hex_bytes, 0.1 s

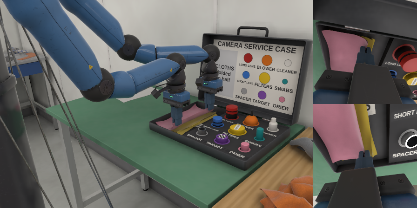R 52 449 970, 0 100 0, 67 0 -74, 2. L 198 451 1104, 0 100 0, 67 0 -74, 2. Base. Camera 498, -2 36 93, 100 6 0

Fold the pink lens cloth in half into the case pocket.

80183C83F800800800FFF7FB84D840800800800FFF800800800
